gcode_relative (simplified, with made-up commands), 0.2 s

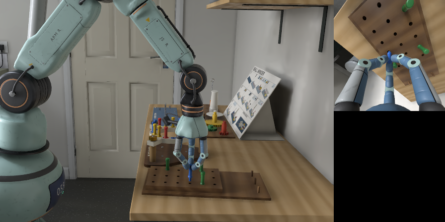R 446 -51 83, 0 0 -100, 92 38 0, 8, tips 0 -11 147, 11 6 146, -10 6 147. Base. Camera 350 -990 485, 2 97 -25, 100 -2 2

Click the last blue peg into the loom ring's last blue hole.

G91 G1 X-6.7 Y33.6 Z19.9 A0.0 B-0.1 C1.8 S0.0
M100 (thumb) 0.0 2.1 -1.5
M100 (index) -2.3 -0.4 -1.4
M100 (middle) 0.5 -1.2 -0.7
